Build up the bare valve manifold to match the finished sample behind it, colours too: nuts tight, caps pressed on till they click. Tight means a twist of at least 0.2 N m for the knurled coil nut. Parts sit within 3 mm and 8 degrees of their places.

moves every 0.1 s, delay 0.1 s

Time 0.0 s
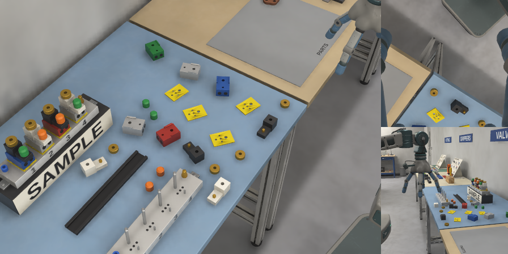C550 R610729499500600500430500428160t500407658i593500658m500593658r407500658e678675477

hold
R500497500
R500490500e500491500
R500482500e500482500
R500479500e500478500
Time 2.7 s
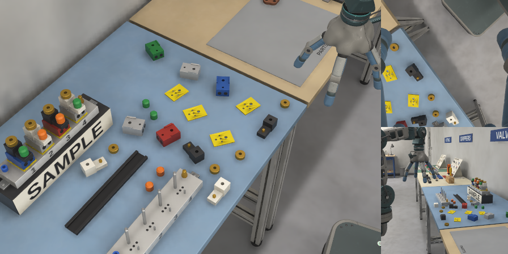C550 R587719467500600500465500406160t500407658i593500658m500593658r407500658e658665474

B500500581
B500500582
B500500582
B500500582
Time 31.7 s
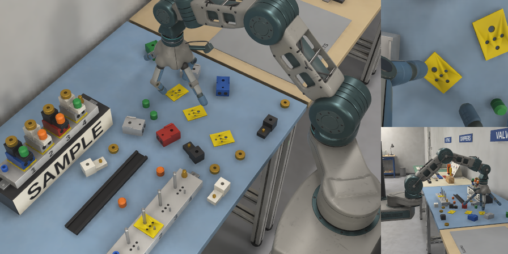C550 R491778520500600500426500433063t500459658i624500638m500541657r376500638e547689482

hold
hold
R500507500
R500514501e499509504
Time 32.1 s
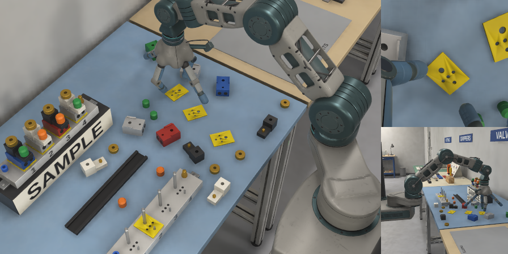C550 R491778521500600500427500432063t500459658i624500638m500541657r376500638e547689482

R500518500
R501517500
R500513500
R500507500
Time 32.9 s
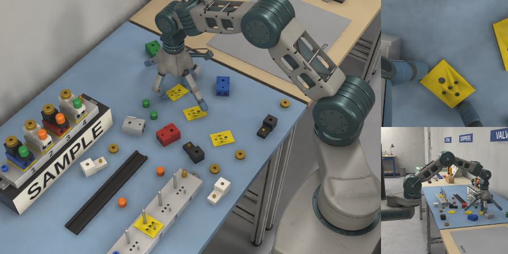C550 R491786522500600501427500432063t500459657i624500638m500541657r376500638e546693484

hold
Rt500510500m500489500
Rt500502499m500497499
Rt500507497i498500502m500490497r502500502
Rt500509497i496500504m500488496r504500503
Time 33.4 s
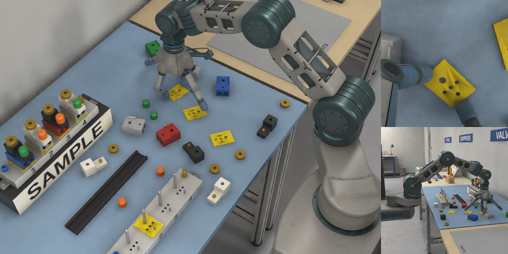C550 R491786522500600501427500432048t500467658i624500638m500534658r376500638e546693484

Rt500510497i494500505m500487496r505500505
Rt500508498i494500505m500489496r506500505
Ri495500504m500489497r507500505
Rt500508497i493500505m500488496r506500504
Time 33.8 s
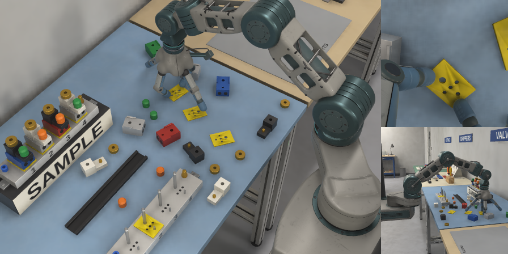C550 R490786522499600501427500432040t500471657i619500643m500530656r381500642e546693484

R500504499t500509497i493500505m500487495r506500505
R500501499t500510496i493500505m500486494r507500505
R500497497t500511496i493500505m500484494r507500505
R500489493499499499500i493500504m500483493r504500502
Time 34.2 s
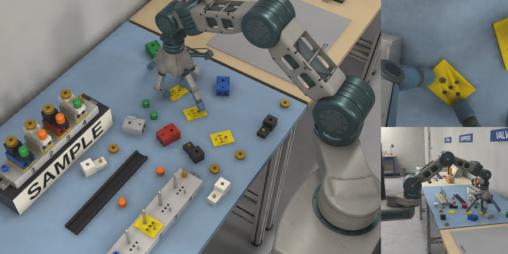C550 R490786522499600501427500432039t500471657i612500648m500530656r388500648e546693484

R499481486500496500500t500512495i495500503m500482492r503500502
R498479471500489500500t500513495i496500502m500481492r504500502
R498479456500482500500i495500503m500480492r506500503
R498482448500476500500
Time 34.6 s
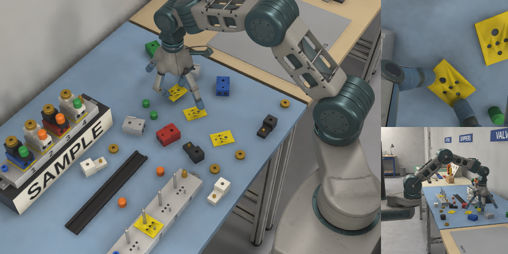C550 R490780515500600500432500426039t500472657i605500652m500530657r394500651e548688479

R498485446499473499500i495500502r505500502
R497487445499472499500m500480491r505500502
R497488444500471500500
R498487444500469500500i498500501
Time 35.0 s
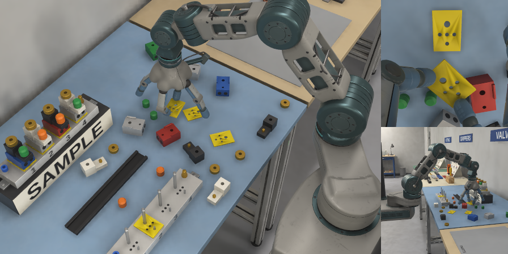C550 R489773492500600500465500406039t500472656i599500655m500530657r400500655e552680468

R497487444499468499500
R496488445499468499500
R497488445499469499500e504496481
R498487444500469500500
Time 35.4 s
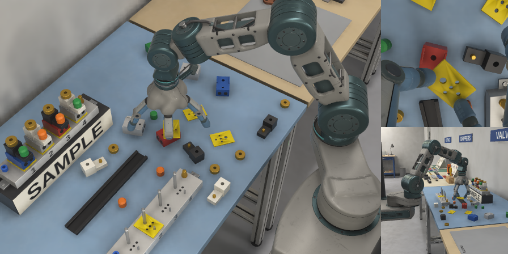C550 R487767468500600500511500401039t500472656i598500656m500530657r402500655e554675458

R498487445500470500500
R497488444499471499500
R497488445499472499500
R497488445500473500500
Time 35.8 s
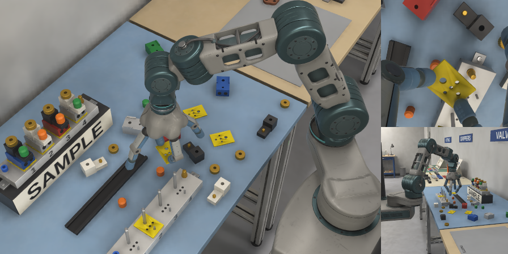C550 R486762444500600500554500416039t500472656i598500656m500530657r402500655e555674450

R497489446500476500500
R498496454499482500500
R498502467499489500500
R499505483500495500500
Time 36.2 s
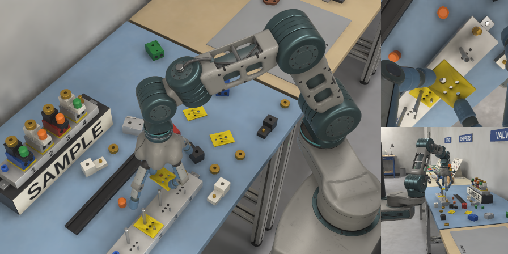C550 R485758421500600500579500439039t500472656i597500656m500530657r402500655e552673442

R499505494500498500500
R500504500
R500502501
hold
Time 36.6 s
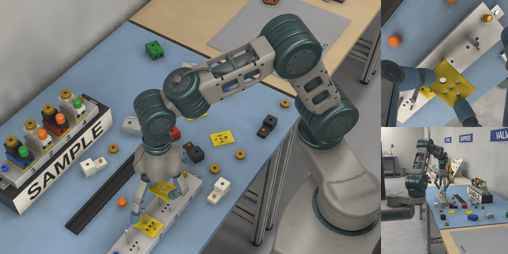C550 R485760417500600500583500444039t500472656i597500656m500530657r402500655e550673440

hold
hold
R499502500
R499504499
R499505499
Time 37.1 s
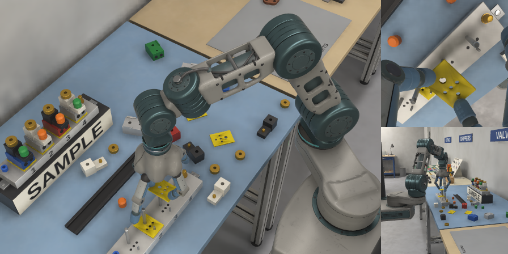C550 R485760417500600500582500443039t500472656i597500656m500530657r402500655e550673440

R500504500
R500504500
R500504500
R500504500
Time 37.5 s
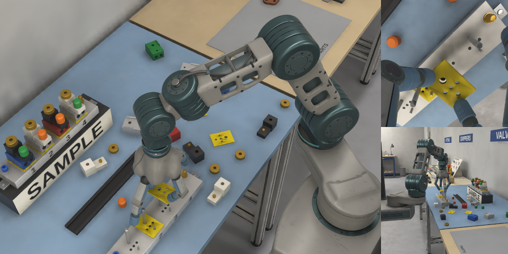C550 R484762417500600500582500443039t500472656i597500656m500530657r402500655e549674440

R500504500
R500504500
R500504500
hold
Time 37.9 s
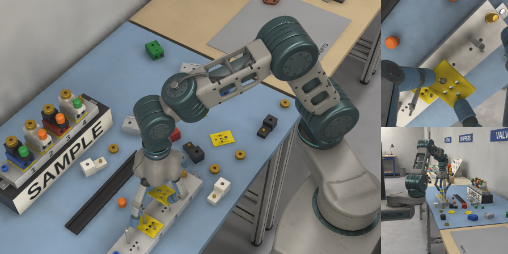C550 R484764417500600500582500443039t500472656i597500656m500530657r402500655e548674439

hold
R500501501
R499500501
hold
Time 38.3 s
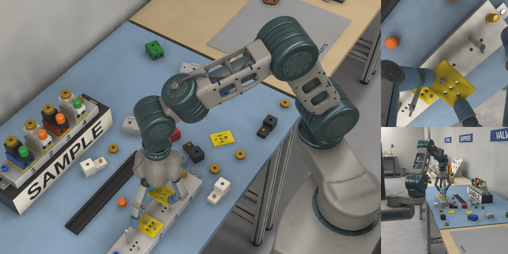C550 R484764417500600500582500443039t500472656i597500656m500530657r402500655e548674439

R500500499
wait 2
R501500499
hold
R501500500
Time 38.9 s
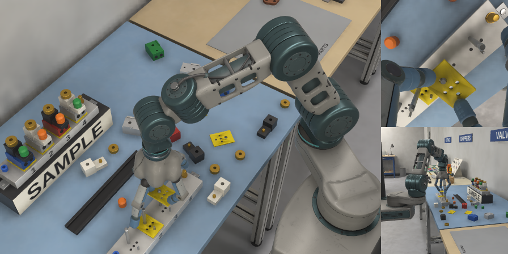C550 R484764417500600500582500443039t500472656i597500656m500531657r402500655e548674439

R501500501
R500500501
hold
R499500501
R499500500
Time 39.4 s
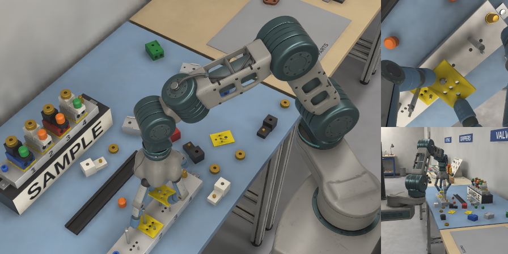C550 R484764417500600500582500443039t500472656i597500656m500531657r402500655e548674440

R500501500
hold
R500501500
hold
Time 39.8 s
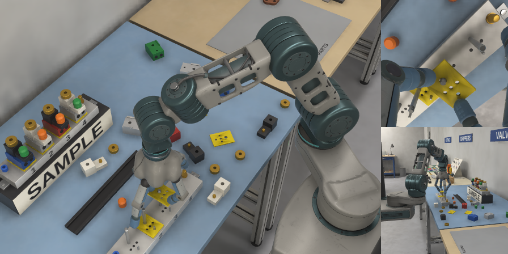C550 R484765417500600500582500443039t500472656i597500656m500531657r402500655e548674439

hold
hold
R501506500
R501512500
R500517500
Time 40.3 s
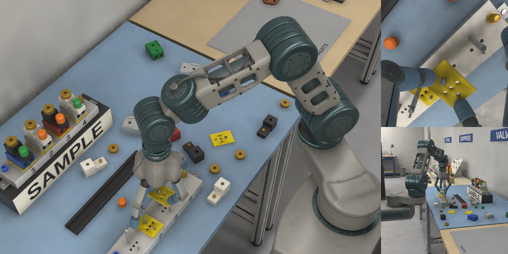C550 R484766417500600500582500443039t500472656i597500656m500531657r402500655e548675439

R500519500e496508498
R500519500
R500517500
R500514500
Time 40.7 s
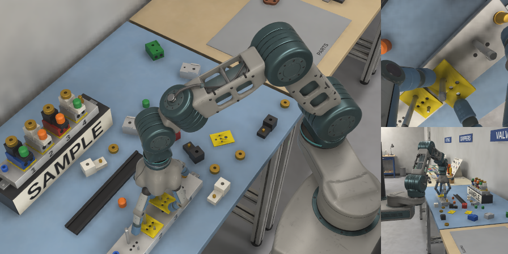C550 R484774417500600500582500443039t500472656i597500656m500530657r402500655e546677439

R500511500
R501508500
R500506500
hold
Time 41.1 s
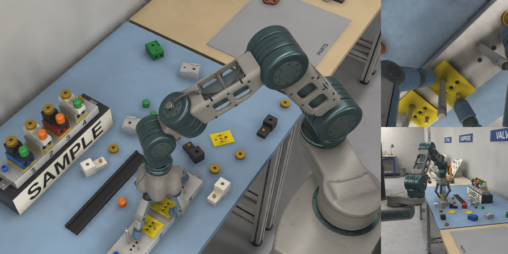C550 R484779417500600500582500443039t500472656i598500656m500530657r402500655e544679438

Rt500512495
R501498500t500507497i505500497m500487495r493500497
R502495499t500497500i512500494m500499499r486500492
Rt500490501i520500487m500508501r480500488
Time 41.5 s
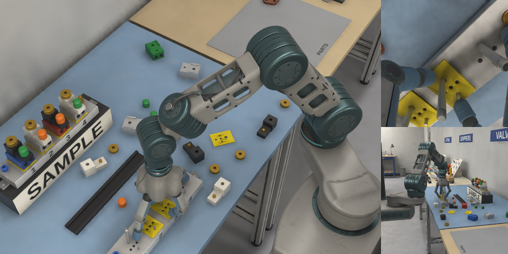C550 R484779417500600500582500443039t500472657i599500655m500530657r401500655e544679438

R501498499t500489501i519500487m500510501r485500490
Ri514500490r488500491
Rt500497500i509500493m500504500r491500492
R500497500
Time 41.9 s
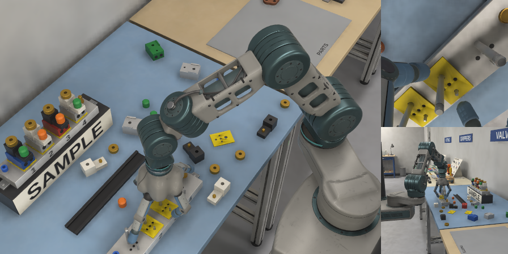C550 R485778416500600500582500443057t500461658i619500642m500538657r382500644e545678438

R500483500r496500497
R500468500i501500499
R500455501500501500500
R501450506500504499500t500497500m500503500
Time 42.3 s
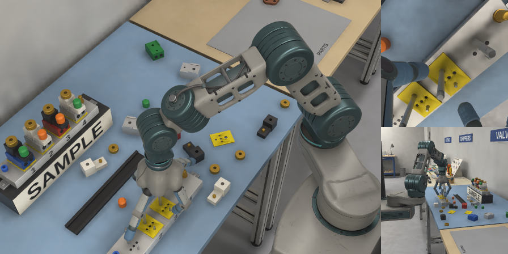C550 R485771416500600500582500443059t500461657i624500638m500539657r376500638e547676439

R505462522500515499500
R509480540500527500500t500498500
R512497551500534500500
R513508554500537499500
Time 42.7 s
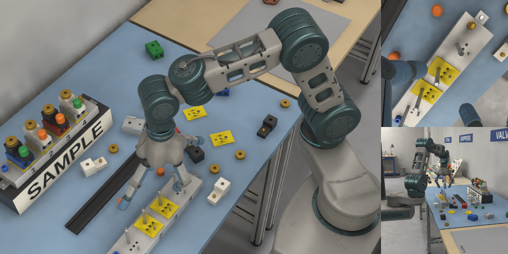C550 R487755425499600500568500427064t500459657i624500638m500541657r376500638e555672444

R512513553500540499500
R512514553500542500500
R513514553500543500500e511505517
R513514553500544500500
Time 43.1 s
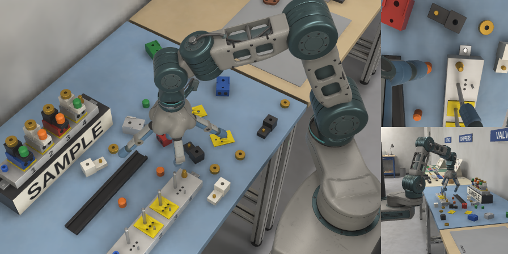C550 R492760448500600500516500401064t500459657i624500638m500542657r376500638e561671451

R513513554501544500500
R512513553501543500500
R512514553500542500500
R513514553500540500500
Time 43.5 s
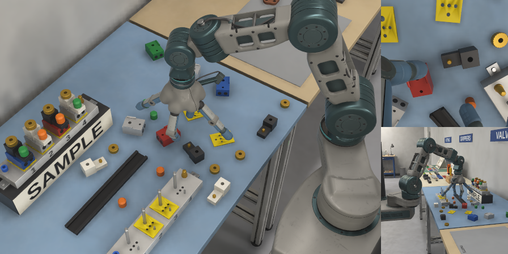C550 R498766471500600500452500412064t500459657i624500638m500542657r376500638e564673459

R512515553500537500500
R511517550501533500500
R509520539501524500500
R506521525501514500500
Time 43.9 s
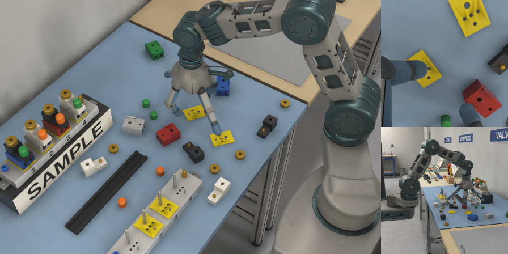C550 R504773496500600500411500455064t500459657i624500638m500542657r376500638e562677469

R503514511
R501505503500501500500
hold
hold
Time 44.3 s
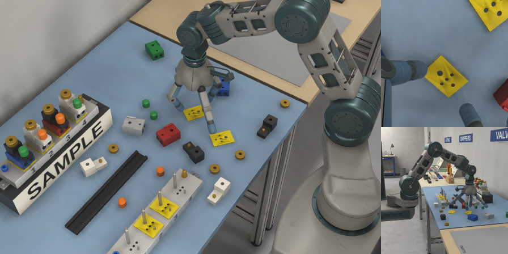C550 R505778500500600500407500463064t500459657i624500638m500542657r376500638e561679471

R499507500
R500514500
R500517500e497508503
R500516500
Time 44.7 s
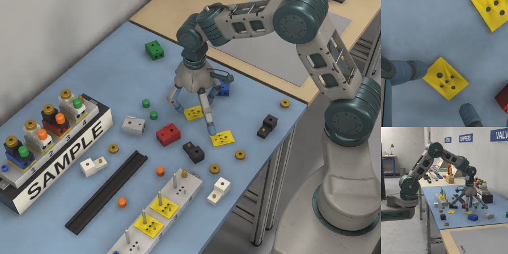C550 R505781500500600500407500463064t500459657i624500638m500542657r376500638e560680472

R501512499
R500508499
R500504500
hold
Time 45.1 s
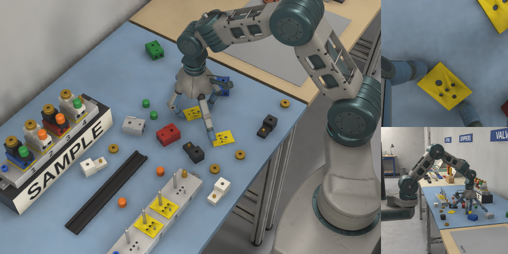C550 R505786500500600500407500463064t500458657i624500638m500541657r376500638e559682473

R500504500500500500500t500511500m500489500
hold
Rt500512500m500489500
Rt500501500m500499500
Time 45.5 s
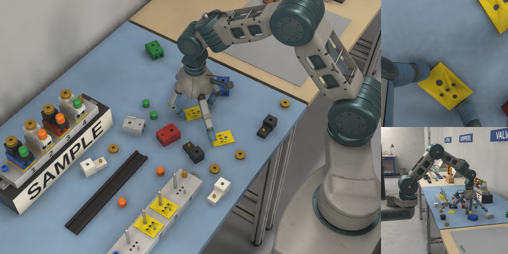C550 R505786501500600500407500463051t500465657i624500638m500535657r376500638e559682473

Rt500503498i499500501m500494498r502500501
Rt500503498i497500503r503500503
Rt500506498i496500504m500492498r505500504
Rr506500505
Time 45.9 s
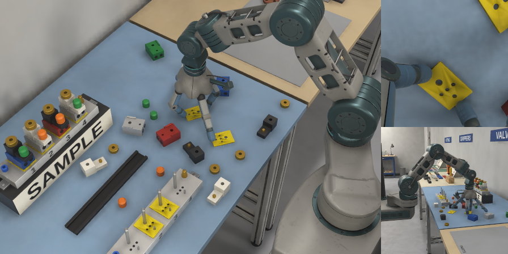C550 R505786501500600500407500463049t500466657i622500640m500534657r378500640e559682473

hold
Rt500507499i497500502m500491498r506500505
Rt500508498i497500502m500490497r506500505
R501502499t500508498i496500503m500489497r506500504
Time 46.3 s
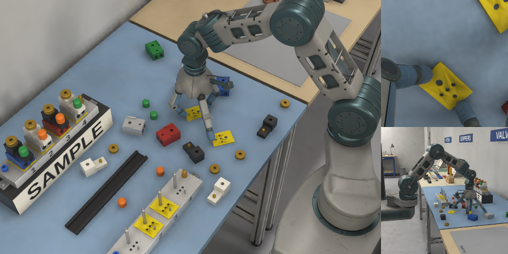C550 R505786501500600500407500463046t500467657i619500643m500533657r384500645e559682473

R500498498t500508497i493500505m500488496r503500502
R500494495500499500500t500508498i493500505m500488496
R499489491500496500500t500507498i493500505m500488496r504500503
R497484480500486500500t500508497i493500505m500487495r505500503
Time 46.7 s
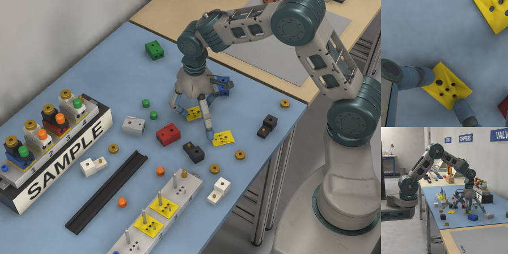C550 R505784499500600500408500461040t500471656i612500648m500529656r389500648e559681472

R494480466500473500500t500509496i493500504m500486494
R493479455500462500500t500510496m500484493
R493480452500457500500m500483493r504500502
R493482454500455499500t500511495i495500503m500482492r506500503
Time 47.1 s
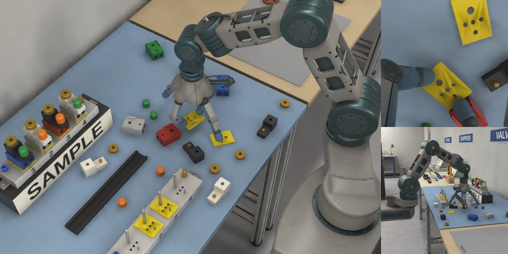C550 R502776484499600500433500426040t500471656i604500652m500529656r394500651e562676465

R494483456499455499500i494500503r507500503
R493483456499455499500r506500503
R494484456500455500500
R493484456500455500500
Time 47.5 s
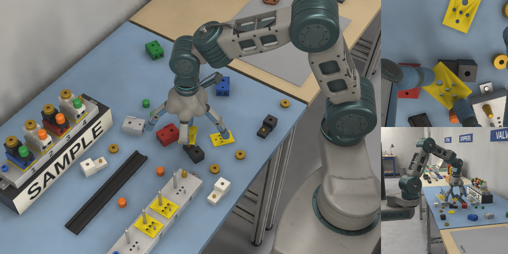C550 R499769465500600500494500400040t500471656i599500655m500529656r401500655e564672457

R493483456500455499500
R492482454499456500500e498499488
R492482450499456500500e496501486
R494486453500462500500
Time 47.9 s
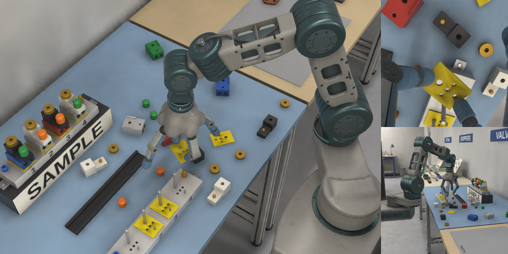C550 R496761445500600500558500418040t500471656i598500655m500529656r402500655e564671451

R495494462500473500500
R496501475500485500500
R498503489
R500504498
